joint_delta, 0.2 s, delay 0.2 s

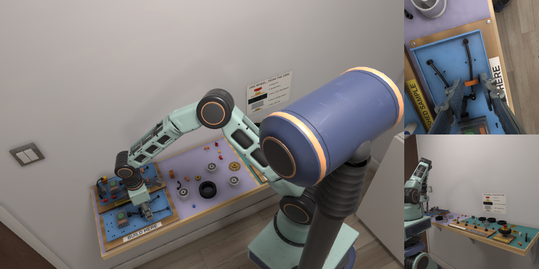R joints -10 43 33 92 -28 54 -17, 481 294 48, -1 -1 -100, -94 35 0, 33. Torso joints 354. Base. Camera -161 465 1005, 57 -43 -70, -68 -72 -11

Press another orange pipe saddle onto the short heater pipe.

R511483509500509517485500
